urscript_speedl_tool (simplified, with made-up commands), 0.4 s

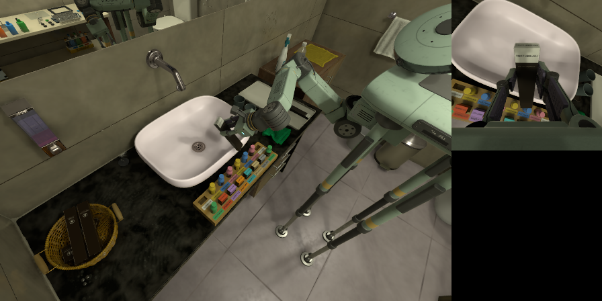R 47 589 578, -55 71 44, 38 -26 89, 36. Base. Camera 864, 6 78 62, 100 -7 0

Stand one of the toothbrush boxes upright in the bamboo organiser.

speedl(in_tool([0.070, -0.210, -0.068, -0.05, 0.41, 0.56]), a=5)
rq_move(186)
set_base([0.000, 0.000, 0.000])
